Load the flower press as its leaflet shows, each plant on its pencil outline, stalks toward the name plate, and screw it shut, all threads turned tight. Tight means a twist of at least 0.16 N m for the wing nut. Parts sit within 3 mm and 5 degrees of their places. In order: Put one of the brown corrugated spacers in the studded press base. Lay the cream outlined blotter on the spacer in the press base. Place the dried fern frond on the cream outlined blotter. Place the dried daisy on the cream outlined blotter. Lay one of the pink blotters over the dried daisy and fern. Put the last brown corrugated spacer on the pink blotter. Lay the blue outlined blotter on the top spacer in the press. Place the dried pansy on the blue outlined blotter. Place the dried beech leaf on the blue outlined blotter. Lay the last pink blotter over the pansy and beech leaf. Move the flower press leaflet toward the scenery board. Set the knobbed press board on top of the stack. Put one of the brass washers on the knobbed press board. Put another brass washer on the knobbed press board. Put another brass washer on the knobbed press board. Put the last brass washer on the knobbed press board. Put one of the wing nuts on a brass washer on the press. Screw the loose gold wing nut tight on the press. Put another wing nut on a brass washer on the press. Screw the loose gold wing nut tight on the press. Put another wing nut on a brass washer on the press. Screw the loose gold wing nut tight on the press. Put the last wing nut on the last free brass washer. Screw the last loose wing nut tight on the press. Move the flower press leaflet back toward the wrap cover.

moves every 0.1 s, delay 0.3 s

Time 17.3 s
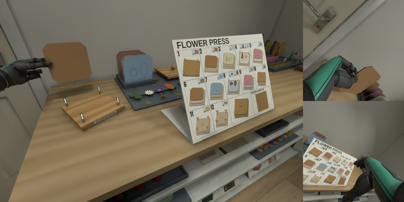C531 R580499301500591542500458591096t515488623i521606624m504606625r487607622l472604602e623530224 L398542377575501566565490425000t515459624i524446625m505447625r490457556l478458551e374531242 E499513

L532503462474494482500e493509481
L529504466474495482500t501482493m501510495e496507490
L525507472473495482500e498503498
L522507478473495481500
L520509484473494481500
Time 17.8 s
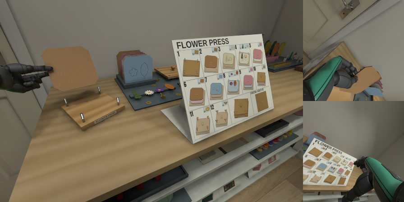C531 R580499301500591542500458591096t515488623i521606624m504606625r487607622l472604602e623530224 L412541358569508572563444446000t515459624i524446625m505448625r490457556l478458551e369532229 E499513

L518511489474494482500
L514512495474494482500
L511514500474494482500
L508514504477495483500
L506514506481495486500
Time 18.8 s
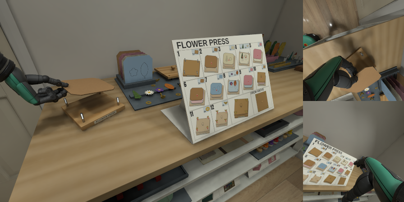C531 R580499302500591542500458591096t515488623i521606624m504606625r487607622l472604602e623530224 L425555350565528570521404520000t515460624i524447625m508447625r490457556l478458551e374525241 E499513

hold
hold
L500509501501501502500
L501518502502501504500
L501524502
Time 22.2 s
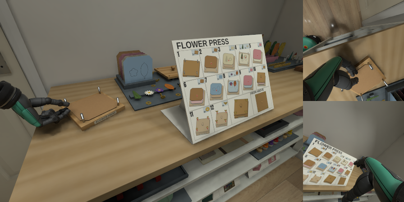C531 R580499302500591542500458591096t515488623i521606624m504606625r487607622l472604602e623530224 L421569346564530570523405519007t515464624i523442625m507442625r490458557l478459552e371532236 E499513

L500489499l501501503
L500497500
Lr500500501
Ll500499501
hold
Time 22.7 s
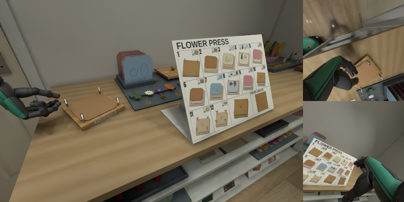C531 R580499302500591542500458591096t515488623i521606624m504606625r487607622l472604602e623530224 L419560343564530570523405519008t515465625i523442625m506442625r490460565l479462558e371531234 E499513

hold
hold
L500501500
hold
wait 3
B504496504
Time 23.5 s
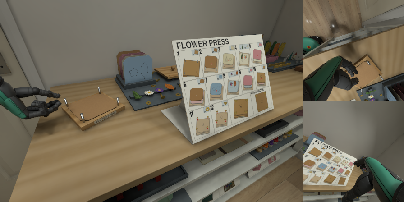C531 R580499302500591542500458591096t515488623i521606624m504606625r487607622l472604602e623530224 L419561344565530570523405519008t515465625i523442625m506442625r490460566l479461559e371531234 E499513

B512490512
B521482520
B528476527
L502501502 B534470532
B538468537
B539467538
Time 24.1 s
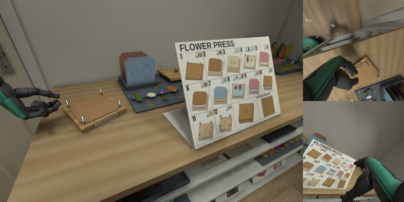C531 R580499302501591542500458591096t515488623i521606624m504606625r487607622l472604602e623530225 L419561344565530570523405519008t515465625i523442625m506442625r490460566l479461559e371531235 E499513

B538468537
B535470534
B529474529
B522480522
B514488513
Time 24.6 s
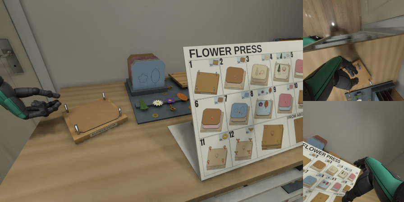C531 R580499302500591542500458591096t515488623i521606624m504606625r487607622l472604602e623530224 L419560343564530570523405519008t515465625i523442625m506442625r490460566l479461559e371531234 E499513

hold
hold
hold
hold
hold
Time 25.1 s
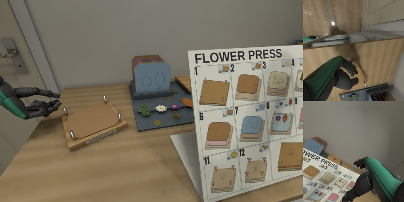C531 R580499302500591542500458591096t515488623i521606624m504606625r487607622l472604602e623530224 L419561343565530570523405519008t515465625i523442625m506442625r490460566l479461559e371531234 E499513

hold
hold
hold
hold
hold
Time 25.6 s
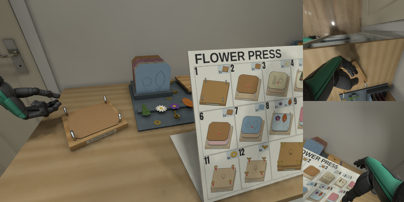C531 R580499302500591542500458591096t515488623i521606624m504606625r487607622l472604602e623530224 L419560344564530570523405519008t515465624i523442625m506442625r490460566l479461559e371531234 E499513

L506494505505502502500
L512488511511505505500
L520482517518508508500
L524480522522510509500
L528479525525511510500
L529481527526512511500
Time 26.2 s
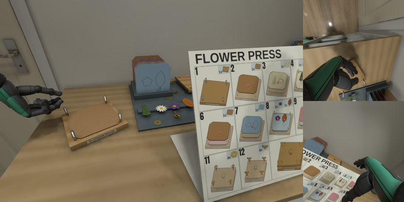C531 R580499302500591542500458591096t515488623i521606624m504606625r487607622l472604602e623530224 L422558346566526570528404509008t515465625i523442625m506442625r490460566l479461559e371530236 E499513

L530484527527512511500
L530486528527512511500e510495519
L530490528528512511500e511494521
L530492528528512512500e512496523
L529496528527512512500
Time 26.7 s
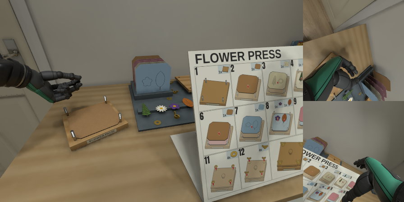C531 R580499302500591542500458591096t515488623i521606624m504606625r487607622l472604602e623530224 L436548359577510563541417463008t515465625i523442625m506442625r490460566l479461559e375528244 E499513

L529499529527512511500
L529502529528512511500
L529506529528512511500
L528509528526511510500
L527511528525510510500
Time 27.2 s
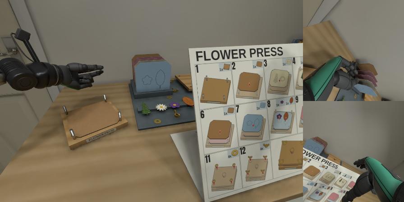C532 R580498301500591542500458591096t515488623i521606624m504606625r487607622l472604602e623530224 L452544372588500547542453422008t515465625i523442625m506442625r490460566l479461559e383529257 E499513

L527516524520508508500
L527520519515506505500
L524520512508503502500
L518517507
L509509502
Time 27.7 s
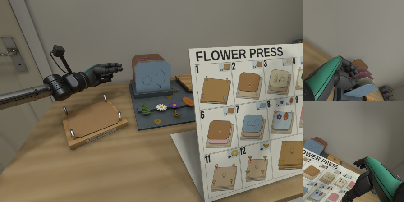C532 R580498301500591542500458591096t515488623i521606624m504606625r487607622l472604602e623530224 L467550384595500530530495405008t515465625i523442625m506442625r490460566l479461559e396542271 E499513

hold
L500500500
hold
hold
L506500502500500501500
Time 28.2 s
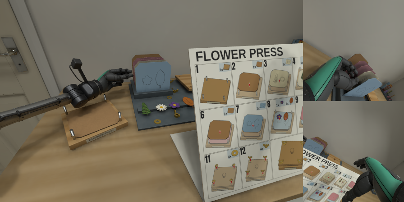C532 R580498301500591542500458591096t515488623i521606624m504606625r487607622l472604602e623530225 L473556387596500528528500404008t515465625i523442625m506442625r490460566l479461559e400547274 E499513

L512500504
L515500505
L513500504
L508500502
hold
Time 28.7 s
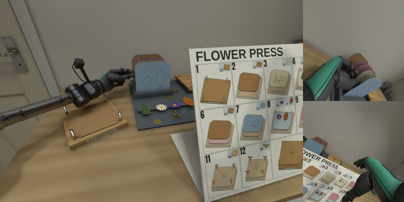C532 R580498301500591542500458591096t515488623i521606624m504606625r487607622l472604602e623530225 L476556388596501528528500404008t515465625i523442625m506442625r490460566l479461559e403548276 E499513

hold
hold
Lt500497500i500503500m500503500
Lt500495500i500505500m500505500
Lt500495500i500505500m500505500
Lt500495500i500506500m500505500
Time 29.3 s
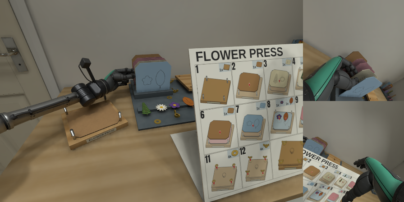C532 R580498301500591542500458591096t515488623i521606624m504606625r487607622l472604602e623530225 L479556389596501528528500404008t515465625i523442625m506442625r490460566l479461559e404548276 E499513

L500498499t500496499i500502499m500502499
L500488499t501489496i499505498m500505497r500500498l500500498
L499478499t502481492i498508495m499508495r500500497
L494471498t503479491m499508495l501500497
L486475496t502478491i498510495m499510496r500500497
